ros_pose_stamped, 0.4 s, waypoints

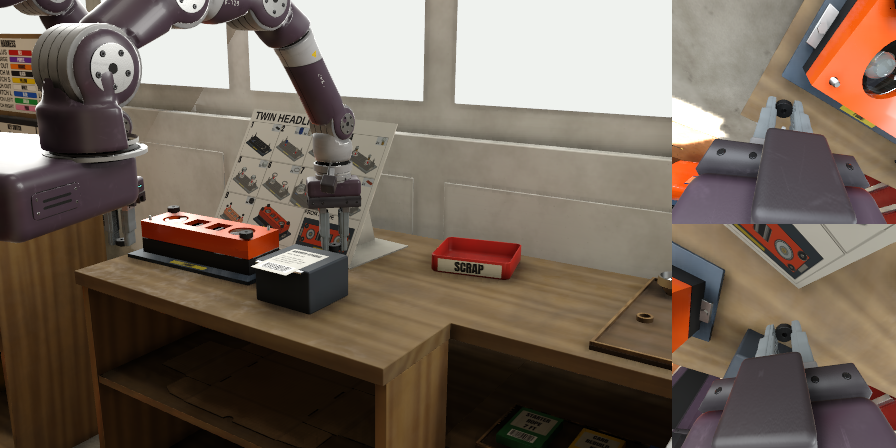R 516 -322 68, 0 0 -100, 49 -87 0, 23. L 437 104 53, 1 0 -100, 18 -98 0, 23. Base. Camera -673 -852 470, 88 39 -27, 40 -92 -1
right_pose: {position: {x: 0.5163, y: -0.3216, z: 0.0679}, orientation: {x: 0.967, y: 0.256, z: 0.000, w: 0.001}}
right_gripper: {position: 0.0226}
left_pose: {position: {x: 0.4374, y: 0.1041, z: 0.0527}, orientation: {x: 0.996, y: 0.091, z: 0.006, w: 0.000}}
left_gripper: {position: 0.0234}
base: {forward: 0.0000, left: 0.0000, turn_left: 0.000}

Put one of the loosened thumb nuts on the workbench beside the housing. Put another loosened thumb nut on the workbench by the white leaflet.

right_pose: {position: {x: 0.5154, y: -0.3461, z: 0.0342}, orientation: {x: 0.997, y: -0.075, z: 0.003, w: 0.002}}
right_gripper: {position: 0.0000}
left_pose: {position: {x: 0.4358, y: 0.1053, z: 0.0223}, orientation: {x: 0.996, y: -0.090, z: 0.006, w: -0.003}}
left_gripper: {position: 0.0004}
